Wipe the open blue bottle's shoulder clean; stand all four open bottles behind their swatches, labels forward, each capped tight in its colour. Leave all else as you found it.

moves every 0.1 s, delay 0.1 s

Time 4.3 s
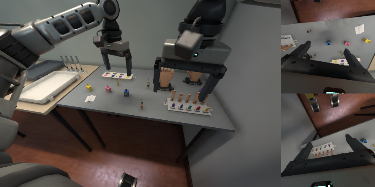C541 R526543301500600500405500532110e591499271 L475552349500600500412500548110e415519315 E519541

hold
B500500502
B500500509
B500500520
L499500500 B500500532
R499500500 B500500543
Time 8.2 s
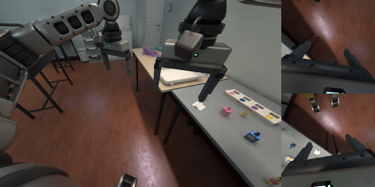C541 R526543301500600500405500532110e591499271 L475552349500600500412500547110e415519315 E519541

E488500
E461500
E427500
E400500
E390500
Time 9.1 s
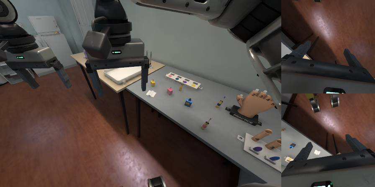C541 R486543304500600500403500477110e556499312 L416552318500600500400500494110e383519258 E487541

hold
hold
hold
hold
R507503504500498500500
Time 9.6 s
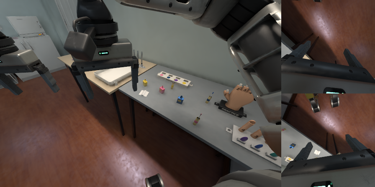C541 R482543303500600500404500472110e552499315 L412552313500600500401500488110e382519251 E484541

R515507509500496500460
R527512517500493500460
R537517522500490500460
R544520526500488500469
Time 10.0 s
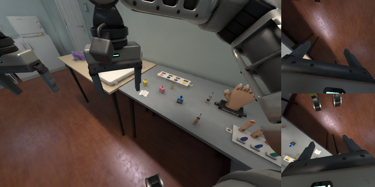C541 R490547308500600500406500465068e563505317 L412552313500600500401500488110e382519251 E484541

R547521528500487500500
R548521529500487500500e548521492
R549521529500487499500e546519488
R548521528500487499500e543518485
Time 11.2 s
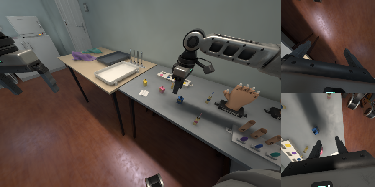C541 R548573342499600499438499422046e606527301 L412552313500600500401500488110e382519251 E484541

R522519514501494499500e506501493
R511514508e502500498
R504507503500499500500
R500503500
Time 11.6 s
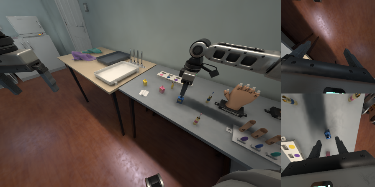C541 R558581349500600500446500416046e609528298 L412551313500600500401500488110e382519251 E484541

R500501500
hold
hold
R499504500500498500500
R499509500500496500500
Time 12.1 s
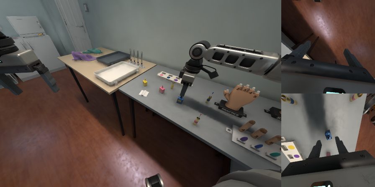C541 R559582349500600500446500416046e609529298 L412552313500600500401500488110e382519251 E484541

R499517499500496500500
R500522499500496500500
R500524500500497500500
R500521500500498500500
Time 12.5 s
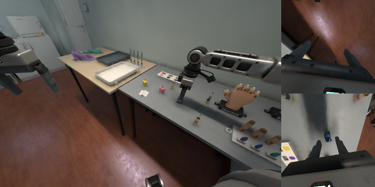C541 R558589349500600500451500413046e609531298 L412552313500600500401500488110e382519251 E484541

R500515500
R500509500
hold
R500501500
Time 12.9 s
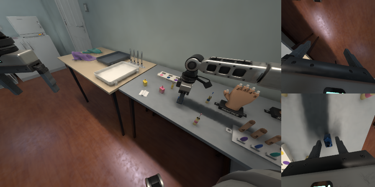C541 R558595349500600500453500412046e609533298 L412552313500600500401500488110e382519251 E484541

R500500500500500500460
R500500500500500500460
R500500500500500500472
hold
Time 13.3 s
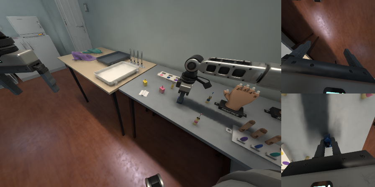C541 R558596349500600500453500412021e609533298 L412552313500600500401500488110e382519251 E484541

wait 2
R500491500
R500481500
R500466500
R500455500
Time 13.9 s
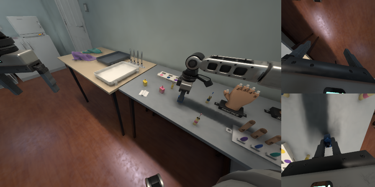C541 R558592349500600500453500412022e609532298 L412552313500600500401500488110e382519251 E484541

R500449500
R500451500e497484502
R500461500
R500474500
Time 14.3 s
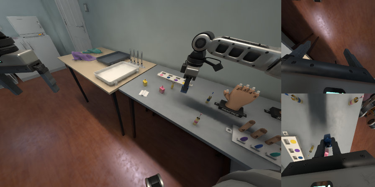C541 R558572349500600500453500412022e609527298 L412552313500600500401500488110e382519251 E484541

R500488500
hold
hold
hold
B507500497
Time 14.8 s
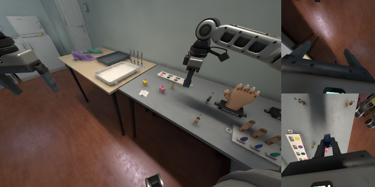C541 R558565349500600500453500412022e608525299 L412552313500600500401500488110e382519251 E484541

B518500493
B532500488
B543499484
B553499480
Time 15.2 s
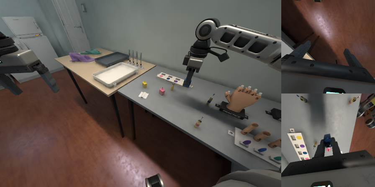C540 R558565349500600500453500412022e608525299 L412552313500600500401500488110e382519252 E484541

B560499477
B564499475
B564498475
L501500500 B562498476
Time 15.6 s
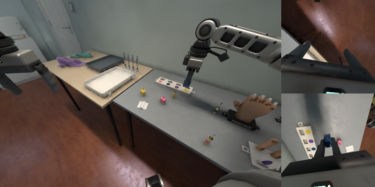C541 R558565349500600500453500412022e608525298 L412552313500600500401500488110e382519251 E484541

B557499478
B550499481
B540499485
L500499499 B528500489
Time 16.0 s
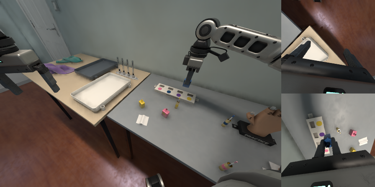C541 R558565349500600500453500412022e608525298 L412552313500600500401500488110e382519251 E484541

B515500494
B504500494
B499500485
B499500475
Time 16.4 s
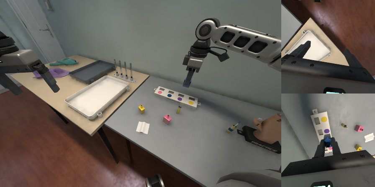C541 R558565349500600500453500412022e608525298 L412552313500600500401500488110e382519251 E484541

B500500475
B500500487
hold
hold
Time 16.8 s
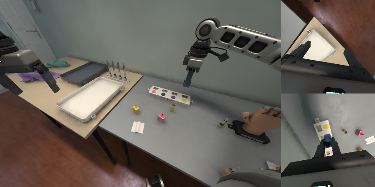C541 R558565349500600500453500412022e608525298 L412552313500600500401500488110e382519251 E484541

hold
hold
hold
R492497500500504500500 L509500503500495495500
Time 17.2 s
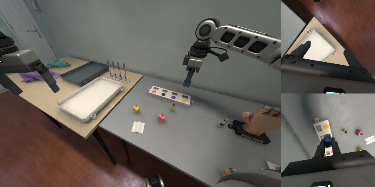C541 R558565349500600500453500412022e608525299 L412552313500600500401500488110e382519251 E484541

R481494500500508500500 L520500507500489490460
R466490500500514500500 L535500513499481482460
R455487499500519500500 L548499518499474475460
R447485499500523500500 L557498522497470470500
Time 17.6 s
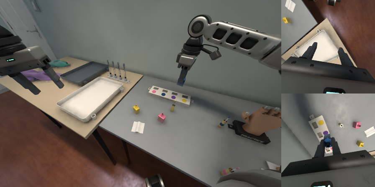C541 R548562349500600500440500420022e604523303 L423552317519598501407518468056e383520254 E484541

R443484499500525500500e461485524 L561497523495468467500e503514509
R442484499500525500500e458483522 L563496524491469466500e504516509
R443483499500525500500e456484519 L563495524488471464500e505520510
R445484499500524501500e455486516 L563494524485473463500
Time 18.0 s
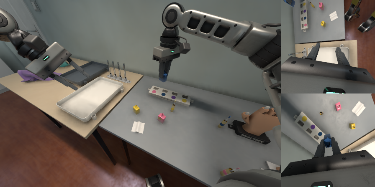C541 R524556348501600500416501446022e587518313 L448550327559580510447548430052e385526259 E484541

R449486499500522501500e457488512 L561494524482476463500
R462489499500517501500e467490507 L561492523479480462500
R475493500500511500500 L559493523478483462500
R488497500500506500500 L556496523477486463500
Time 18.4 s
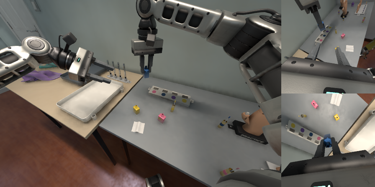C541 R505550348500600499404500472022e570512318 L474548337589543518500539408052e390537265 E484541

L550500521478490465500
L540508517483493472500e530546510
L530514512488495480500e527541505
L519514507493497489500
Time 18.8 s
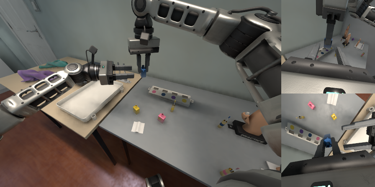C541 R503550348500600499403500476022e567511318 L493549345597506523523506403052e402555271 E484541

L511511503
L505506501500500499500
hold
hold
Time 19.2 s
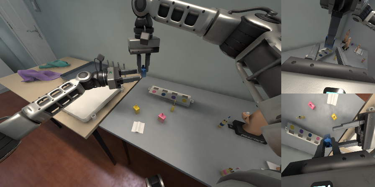C541 R503550348500600499403500476022e567511318 L498553347597500525525500403052e407562272 E484541

hold
L503500500
L508500501
L514500502
L517499503
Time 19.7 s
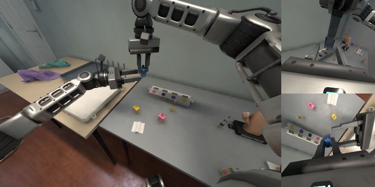C541 R503550348500600499403500476022e567511318 L499553347597500525525500403052e408562273 E484541

L516500503
L511500503
L505500501
L502500500
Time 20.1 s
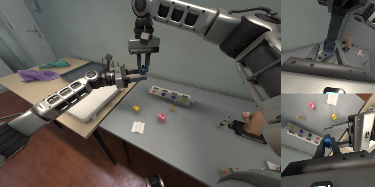C541 R503550348500600499403500476022e567511318 L505553348597500525525500403052e412562275 E484541

hold
L500500500500500500460
L500500500500500500460
L500500500500500500460
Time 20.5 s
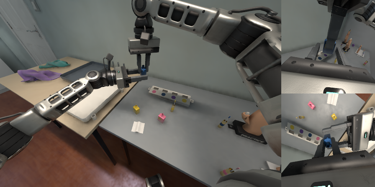C541 R503550348500600499403500476022e567511318 L506553348597500525525500403047e412562276 E484541

L500500500500500500490
R500500500500500500520 L500500500500500500490
L500500500500500500490
hold
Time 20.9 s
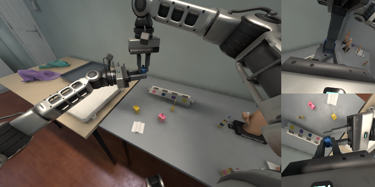C541 R503550348500600499403500476036e567511318 L506553348597500525525500403030e412562276 E484541

hold
hold
hold
R498496507500499500500
R496492514501498500500
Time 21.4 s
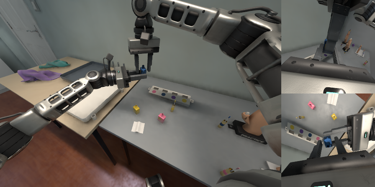C541 R503550348500600499403500476042e567511318 L506553348597500525525500403030e412562276 E484541

R494489520501497500500
R494487523500497500500
R494488521500497500500
R495491516 L499500499
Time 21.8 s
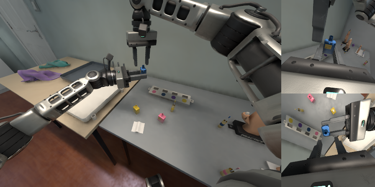C541 R501545357500600499404500472042e560510319 L506553348597500525525500403030e412562276 E484541

R497495509 L494499496
L486499493
L475498487
L465497480
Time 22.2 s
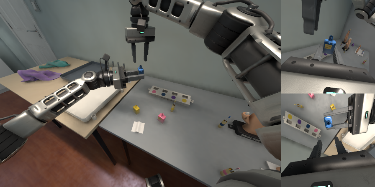C541 R500543360500600500404500471042e555509319 L502553346597500525525500403030e410562274 E484541

L456495475
L451495472
L449495470
L448495470
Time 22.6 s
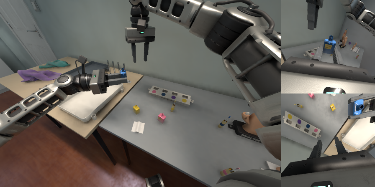C541 R500543360500600500404500471042e555509319 L480551334597501525525500403030e393563258 E484541

L448495470e477505459
L449495471e481505459
L454496474e485502464
L461496477e489501470
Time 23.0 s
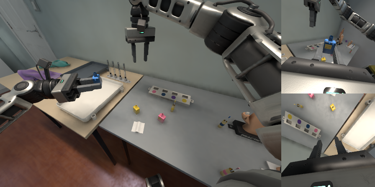C541 R500543360500600500404500471042e555509319 L461549323597501525525500403030e385564244 E484541

L472497483e494502478
L481498489e497503485
L491499495e500503494
L497500499
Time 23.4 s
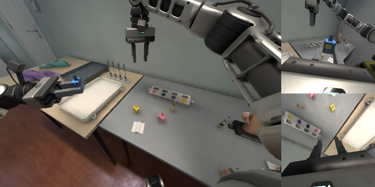C541 R500543360500600500404500471042e555509319 L450548316597500525525500403030e382564234 E484541

hold
hold
R500504494500501500500
R500509488500503500500
R499517479500506500500
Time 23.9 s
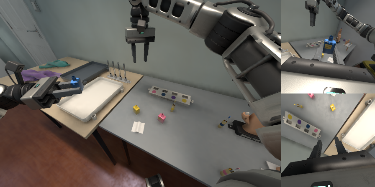C541 R500544358500600500404500472042e558510319 L450548316597500525525500403030e382565234 E484541

R498523470500508500492
R498529461500511500500e522509500
R498533456499513500500e521509499
R498536453499513500500
